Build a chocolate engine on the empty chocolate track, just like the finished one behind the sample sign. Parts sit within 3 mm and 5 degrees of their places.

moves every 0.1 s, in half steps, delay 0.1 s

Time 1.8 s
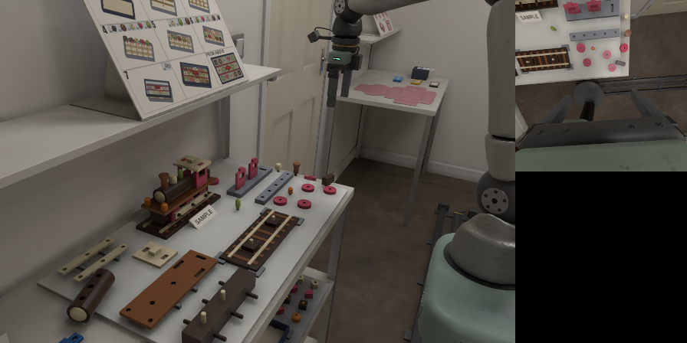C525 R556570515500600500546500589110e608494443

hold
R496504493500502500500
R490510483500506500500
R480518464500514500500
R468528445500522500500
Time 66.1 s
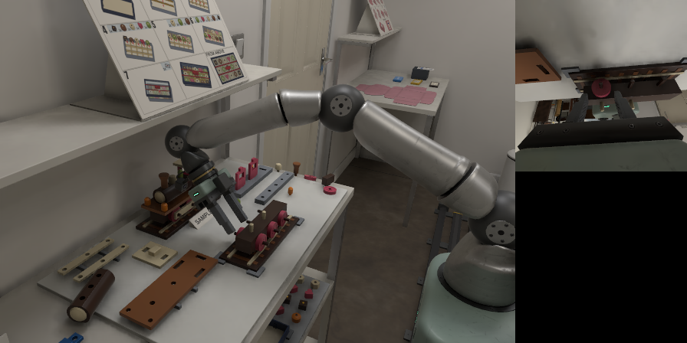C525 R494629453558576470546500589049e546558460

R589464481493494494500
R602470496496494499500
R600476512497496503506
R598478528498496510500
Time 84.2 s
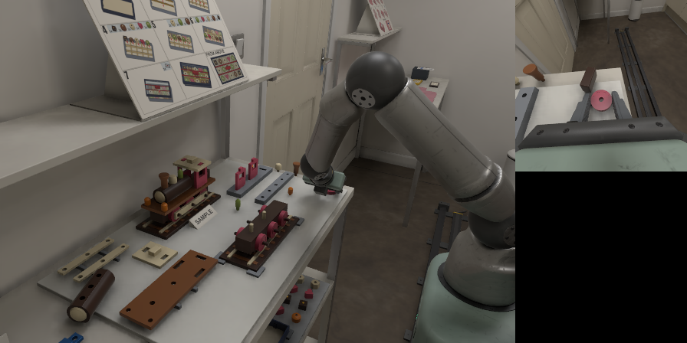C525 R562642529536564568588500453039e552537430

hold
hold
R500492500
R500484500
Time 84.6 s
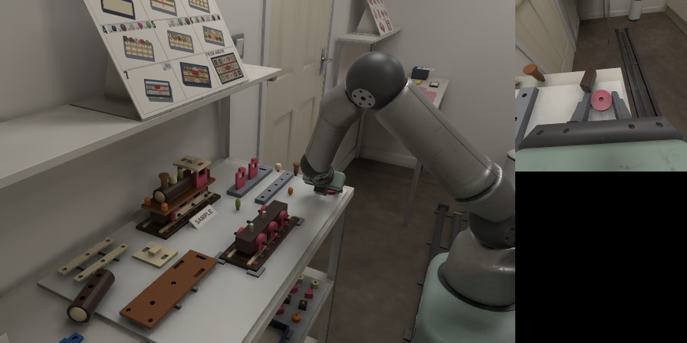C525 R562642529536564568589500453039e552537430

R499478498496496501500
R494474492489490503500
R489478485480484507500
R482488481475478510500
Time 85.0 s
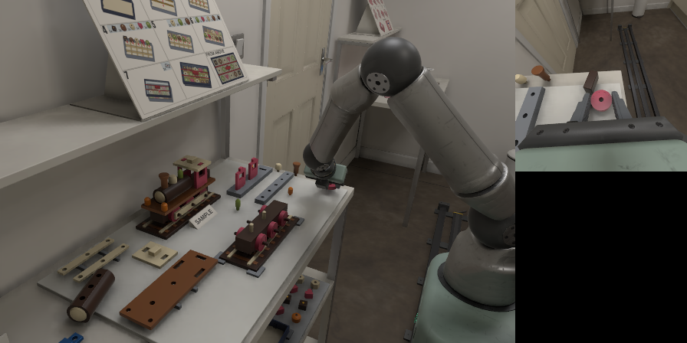C525 R561637528531569566591499458039e558531431

R476492480473476510500
R473494475471476507500
R469494474471474507500
R465494475474474506500
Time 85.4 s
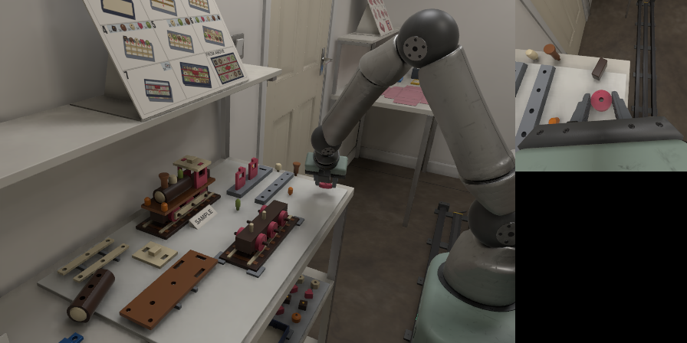C525 R556635523515583554597498476039e575519438

R459496473474474506500
R456496471472472505500
R456496469472472503500
R450498467472472503500
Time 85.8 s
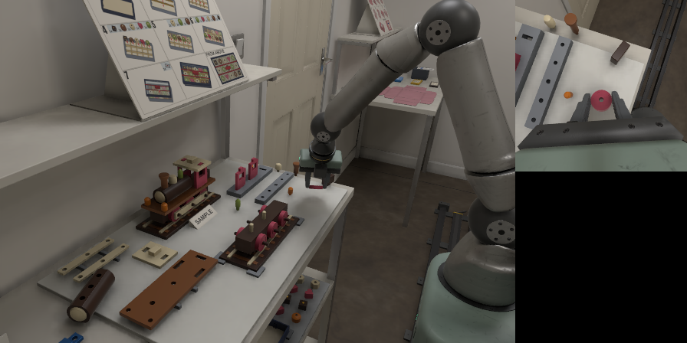C525 R547633517502592539600499496039e586515445

R447500466473472502500
R445500466473472500500
R443500463473472500500
R439502462473472500500
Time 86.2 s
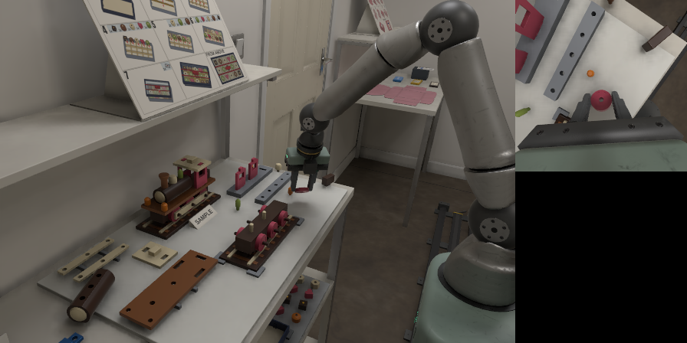C525 R535633509496598519598501518039e589516452

R437502462476472498500
R436502459476472496500
R436502458475472494500
R436504458475472494500
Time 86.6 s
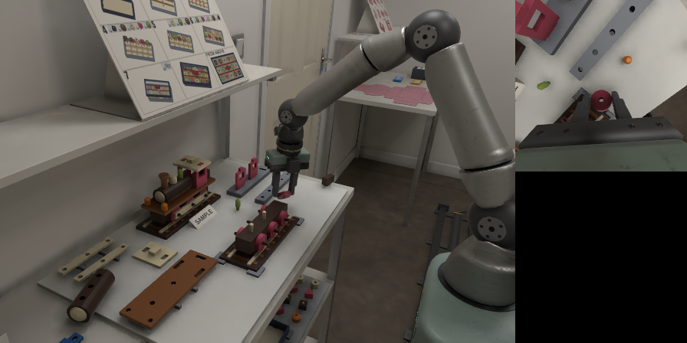C525 R521633500496600500592504538039e585521459

R436504458475472492500
R439504456476472490500
R441506455478472488500
R447506456479474486500e446558526
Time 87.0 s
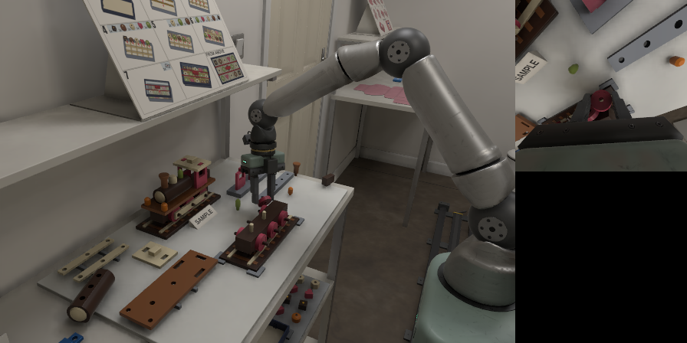C525 R507634491505598481583506556039e576530466

R455506458480474483500e443562521
R461506459482474481500e441564512
R467506457482474479500e440566502
R477506461485474478500
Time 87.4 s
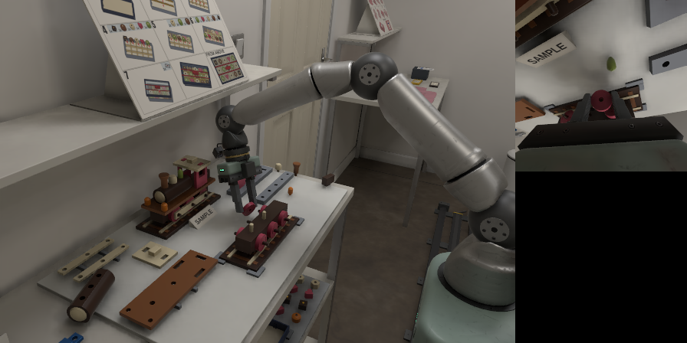C525 R498635481523592470570505571039e563543470

R482506463487474478500
R491504463487474476500
R497504468489476477500
R500504473493480480500
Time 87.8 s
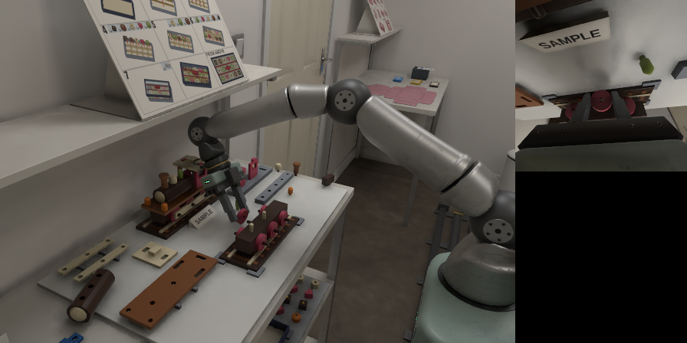C525 R494636473545583467556502583039e551557468

R502502482496484484500
R502502490497490489500
R503502495
R502500499500498498500
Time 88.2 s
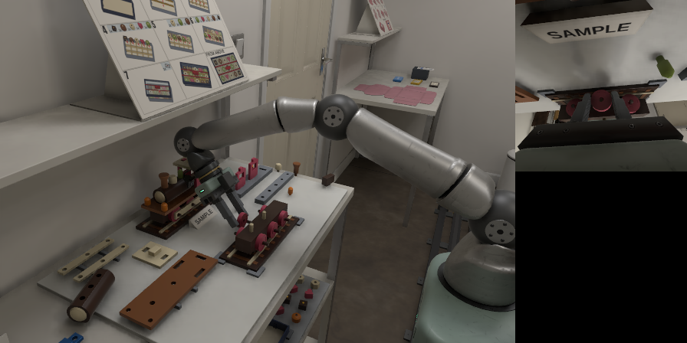C525 R495637470556577470547500588039e545565465

hold
hold
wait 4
R502500499
R507500498500502500500
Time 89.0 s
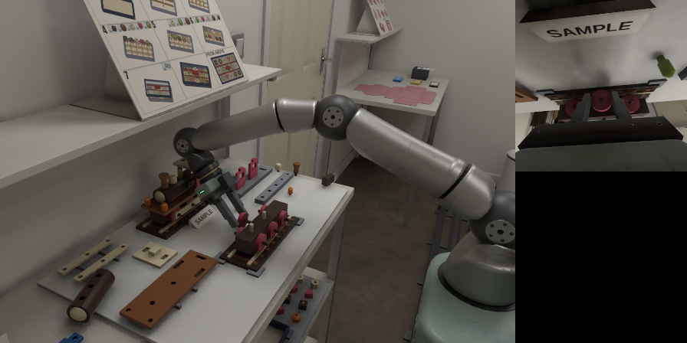C525 R495637470557577470547499588039e545565464

R509500496
R509500496
R510500494
R515500491
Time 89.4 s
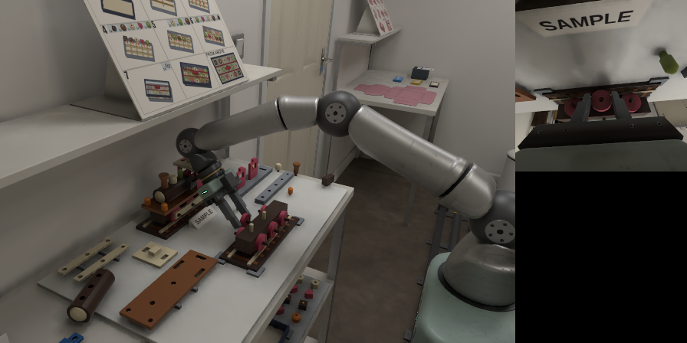C525 R497637469557577470547499588039e546562465

R521502489
R521502491
R516502492
R512502495
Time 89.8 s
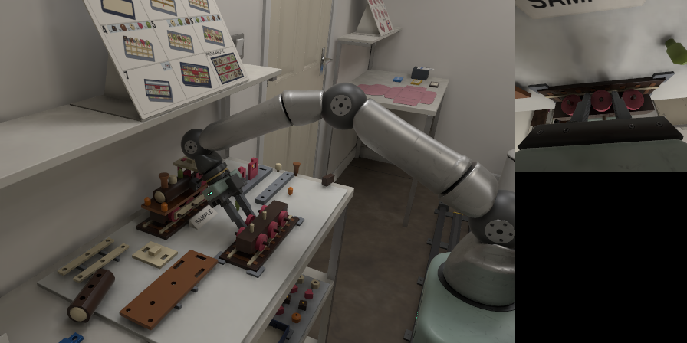C525 R500636467557577470547499588039e549558465

R507502498
hold
hold
hold
